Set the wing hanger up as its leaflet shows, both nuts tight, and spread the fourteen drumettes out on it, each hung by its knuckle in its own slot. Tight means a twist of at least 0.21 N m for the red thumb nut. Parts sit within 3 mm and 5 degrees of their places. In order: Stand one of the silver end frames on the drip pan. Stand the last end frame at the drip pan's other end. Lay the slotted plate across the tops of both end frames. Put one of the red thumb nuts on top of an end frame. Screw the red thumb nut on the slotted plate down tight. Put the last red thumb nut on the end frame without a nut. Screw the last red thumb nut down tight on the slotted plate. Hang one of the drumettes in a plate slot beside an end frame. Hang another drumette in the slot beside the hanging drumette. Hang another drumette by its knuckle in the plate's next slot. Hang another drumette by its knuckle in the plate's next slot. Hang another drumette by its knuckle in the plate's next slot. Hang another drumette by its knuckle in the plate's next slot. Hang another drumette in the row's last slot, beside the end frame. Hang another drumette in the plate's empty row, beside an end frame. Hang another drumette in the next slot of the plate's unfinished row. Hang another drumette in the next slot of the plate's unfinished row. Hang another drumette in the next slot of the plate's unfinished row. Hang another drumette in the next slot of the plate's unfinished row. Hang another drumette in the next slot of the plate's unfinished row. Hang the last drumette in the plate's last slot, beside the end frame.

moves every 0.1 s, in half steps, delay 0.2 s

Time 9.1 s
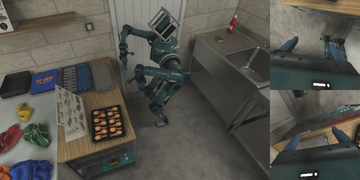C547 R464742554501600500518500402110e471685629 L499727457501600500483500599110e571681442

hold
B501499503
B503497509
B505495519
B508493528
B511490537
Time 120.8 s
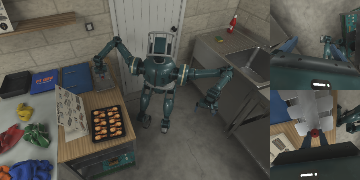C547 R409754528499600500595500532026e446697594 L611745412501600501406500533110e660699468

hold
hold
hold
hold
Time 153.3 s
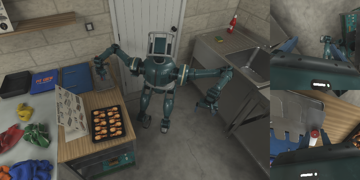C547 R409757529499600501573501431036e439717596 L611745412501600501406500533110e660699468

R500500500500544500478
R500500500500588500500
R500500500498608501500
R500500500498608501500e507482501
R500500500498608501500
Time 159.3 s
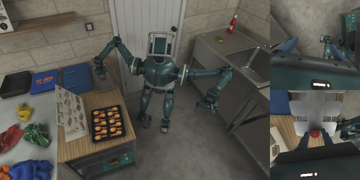C547 R409758529499600501585500553044e446697594 L611745412501600501406500533110e660699468

R500490500500498500500
R500474500
R500454500500496500500
R502438499
R499442476500496500540e483494484
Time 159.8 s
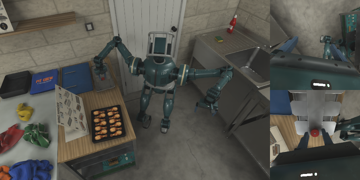C547 R409754529499600501584500554044e447696594 L611745412501600501406500533110e660699468

R497462437500492500540
R495482403500488500540
R495494386500484500540
R496500383499482498540
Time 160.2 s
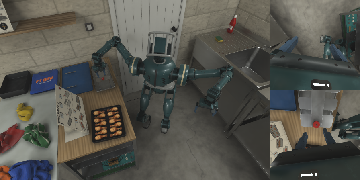C547 R409743520499600501582500558062e438694586 L611745412501600501406500533110e660699468

R497504389499480498534
R498504395498478501500
R498502404498476501500
R500500408498476501500e480474418
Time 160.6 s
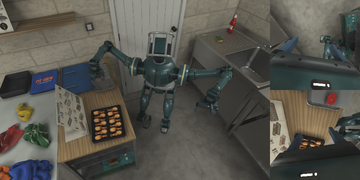C547 R408743496500600501573499569098e422696566 L611745412501600501406500533110e660699468

R501500405498472501500
R504500394497464499500
R506500385497456499500
R507500377498448501500
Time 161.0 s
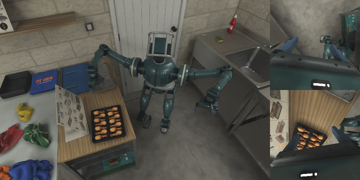C547 R408743476500600501558499581110e420689547 L611745412501600501406500533110e660699468

R509502378498442501500
R512502388497440499500
R512502401497442499500
R512500418498446501500
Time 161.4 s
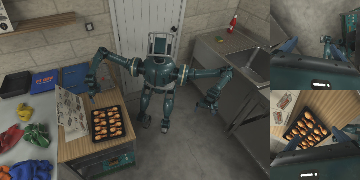C547 R410744448501600501518499598110e423684522 L611745412501600501406500533110e660699468

R510500432498454501500
R508500451498464501500
R506500468498476501500
R501500484498488501500
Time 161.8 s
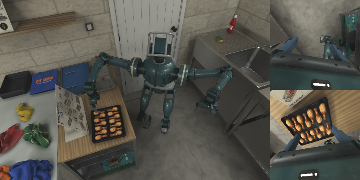C547 R412744435501600500487500599110e427686507 L611745412501600501406500533110e660699468

hold
R500500500
hold
hold
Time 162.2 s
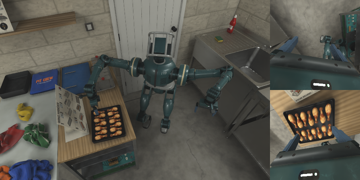C547 R412744432500600500479500598110e428686505 L611745412501600501406500533110e660699468

hold
hold
R499512512501500502460
R498528523501500502460
R495542534499500503460e474512538
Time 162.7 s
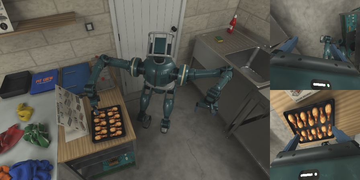C547 R412745432500600500479500598106e427686506 L611745412501600501406500533110e660699468

R495554543499502503460
R497568551498502505460
R498578557497502508460
R500582556497500513461
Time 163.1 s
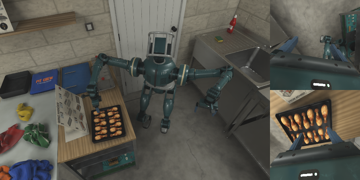C547 R412756441497600499480500598070e422689516 L611745412501600501406500533110e660699468

R501582549498500514500
R500572536498500514500
R502562526497502515500e492512511
R502546517496502513500
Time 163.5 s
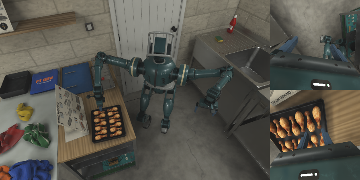C547 R412774452487599498480500598034e418691523 L611745412501600501406500533110e660699468

R501534511498500510500
R500518504
hold
hold
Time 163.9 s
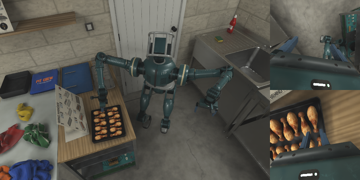C547 R412781455480598496480500598031e418693523 L611745412501600501406500533110e660699468

hold
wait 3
R499518503
R498534505
R498542505
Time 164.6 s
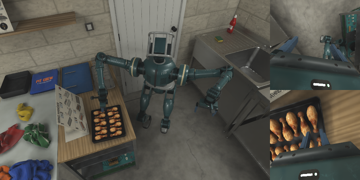C547 R412782455480598496480500598031e418693523 L611745412501600501406500533110e660699468

R498536501
R500530500
R500522500
R500510500
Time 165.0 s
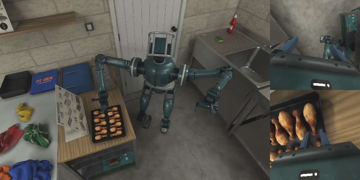C547 R412790455480598496480500598031e417695520 L611745412501600501406500533110e660699468

hold
R500500500
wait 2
R500500500500498500497
R500500500500498500496
R500500500500500500509
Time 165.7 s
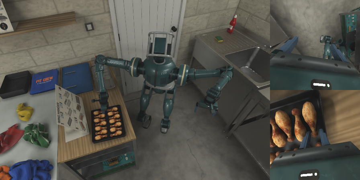C547 R412792455480598496480500598031e417696520 L611745412501600501406500533110e660699468

R500500500500500500497
hold
hold
R500500500500500500497
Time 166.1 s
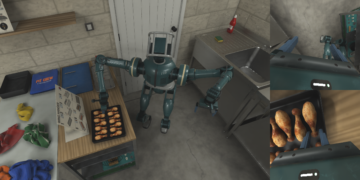C547 R412792455480598496479500598025e417696520 L611745412501600501406500533110e660699468

hold
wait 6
R498482501
R496464500
R490444498
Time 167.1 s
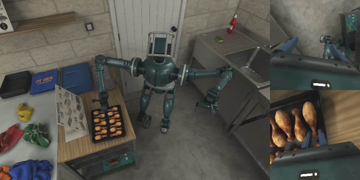C547 R412791456480598496479500598023e417695521 L611745412501600501406500533110e660699468

R483432497
R469418500500500500496
R459408508500500500509
R458406537501498497500e495500565
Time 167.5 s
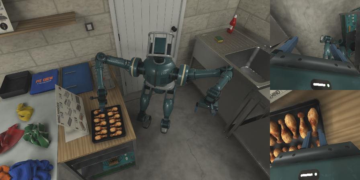C547 R409779455480598496479500598023e418692527 L611745412501600501406500533110e660699468

R464414570504496494497e490518590
R468442591503496492509
R467466598504496494500e484568600
R471484589504496495500e484582582
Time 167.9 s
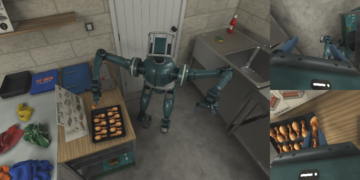C547 R400760465484599496477501597022e416695544 L611745412500600501406500533110e660699468

R477496573504498495500e490576559
R481502559503498496500e502544548
R482502557503498496500e517498545
R478500567503498496500e535450550
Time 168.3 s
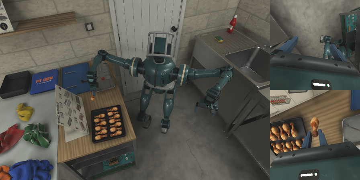C547 R395756482488599496475501597023e414711559 L611745412500600501406500533110e660699468

R469502592504496494500e550436562
R462500614504496494500
R459500622503496492500
R459500622503496492500
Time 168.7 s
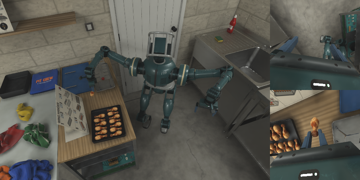C547 R389757499492600498472500596023e424700572 L611745412501600501406500533110e660699468

R460502619503496492500
R460500619504496494500
R458500620504496494500
R460500619
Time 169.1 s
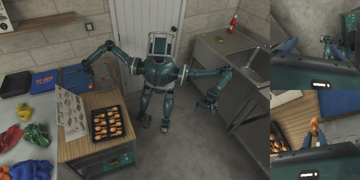C547 R380757525498600498470501595023e433697582 L611745412500600501406500533110e660699468

R460500619502498499500
R460500619
R458500620
R458500620
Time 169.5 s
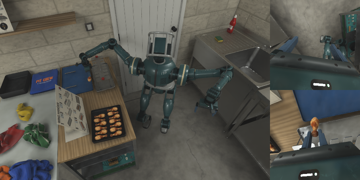C547 R371757551500600499468501595023e438698588 L611745412500600501406500533110e660699468

R460500619
R460500615
R462500605
R470502594
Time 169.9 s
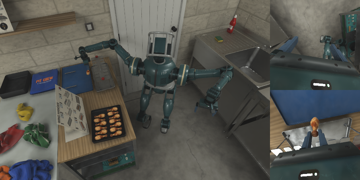C547 R363757577500600499468501595023e436701588 L611745412500600501406500533110e660699468

R483502581
R495500565500500500500
R501500549
R501500533
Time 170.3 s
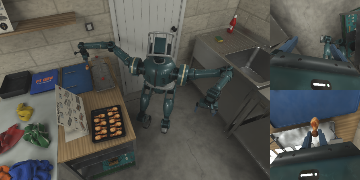C547 R358757597500600500468500595023e432706586 L611745412501600501406500533110e660699468

R501500515
hold
hold
hold
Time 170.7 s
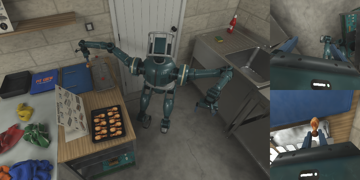C547 R358757603500600500468500595023e431707586 L611745412501600501406500533110e660699468

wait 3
R512498505
R524498512
R538496517
R545498517
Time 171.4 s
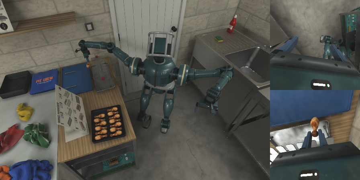C547 R359757603500600500468500595023e434706588 L611745412501600501406500533110e660699468

R547500517
R541500515
R532500510
R524500508
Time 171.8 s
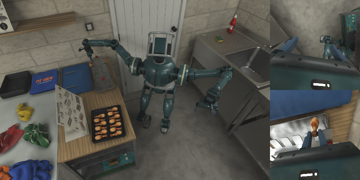C547 R369757607500600500468500595023e444703595 L611745412501600501406500533110e660699468

R513506504
R504510503
R500508500
R499506498502500499515
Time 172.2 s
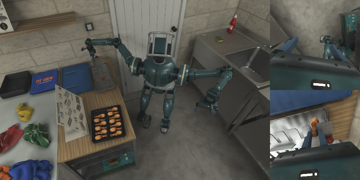C547 R373757608500600500468500595023e447702597 L611745412501600501406500533110e660699468

R499504498502500499508
R499502498500500500500
R498502501
hold
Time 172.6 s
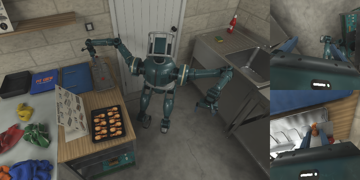C547 R373758608500600500468500595031e447702597 L611745412501600501406500533110e660699468

hold
hold
hold
R495486498
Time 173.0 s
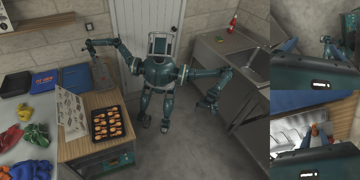C547 R373758608500600500468500595031e447702597 L611745412501600501406500533110e660699468

R489470497
R489464497
R492466497
R495480498
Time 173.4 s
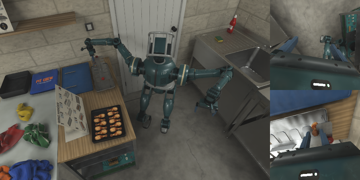C547 R371754608500600500468500595031e445701595 L611745412501600501406500533110e660699468

hold
hold
hold
R500500500 B500502503
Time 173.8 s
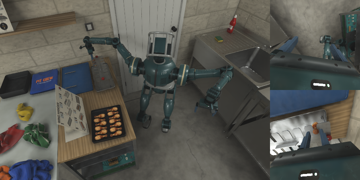C547 R371750607500600500468500595031e444700594 L611745412501600501406500533110e660699468

B500508512
B500516525
B499524537
B499529544
B499530546
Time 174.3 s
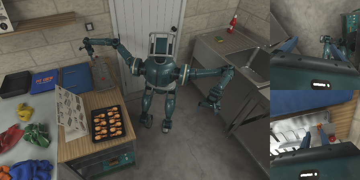C547 R371751597500600500463500593031e446700586 L621745414501600501404501529110e669699474

B499527543
B499523536
B500516525
B500508512
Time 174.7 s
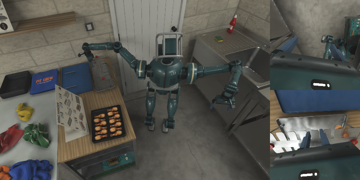C547 R375750570500600500451500587031e451700570 L647745422500600501401500516110e686699487

hold
hold
hold
hold
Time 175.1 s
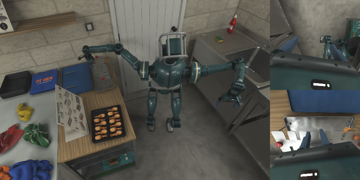C547 R377750564500600500448500586031e452700567 L654745425500600501401500513110e689699490

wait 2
R500498500 L500498500
R500486500e500486500 L500486500e500486500
R500468500e500468500 L500470500e500468500
R500456500e500456500 L500454500e500456500
